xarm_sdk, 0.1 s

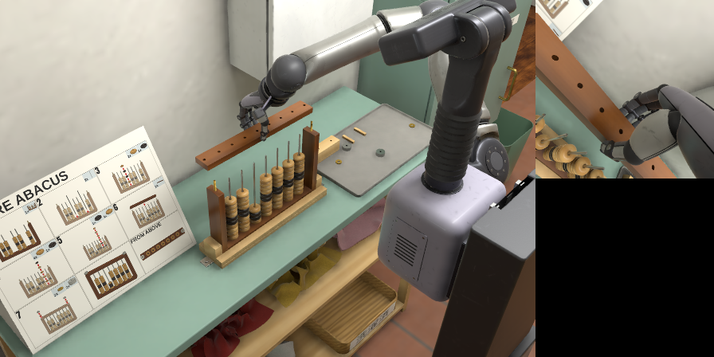R 490 20 259, -5 0 -100, 100 0 -5, 35, tips 12 14 104, 17 61 105, 3 62 105, -11 62 102. Base. Camera -312 753 1086, 54 -52 -66, -69 -72 0
arm.set_servo_cartesian([490.2, 20.3, 258.7, -176.9, 0.2, 90.0])
arm.set_gripper_position(367)
arm.move_thumb(12.0, 14.2, 104.2)
arm.move_index(17.0, 61.4, 105.1)
arm.move_middle(3.1, 61.8, 105.1)
arm.move_ring(-11.2, 62.0, 102.3)
base.move(0.0, 0.0, 0.0)

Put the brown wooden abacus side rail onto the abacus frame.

arm.set_servo_cartesian([480.7, 20.8, 252.8, -177.1, 0.3, 90.3])
arm.set_gripper_position(211)
arm.move_thumb(12.1, 35.1, 99.3)
arm.move_index(16.9, 48.7, 102.2)
arm.move_middle(3.6, 54.9, 103.7)
arm.move_ring(-11.1, 59.4, 101.9)
base.move(-0.1, 0.0, 0.0)
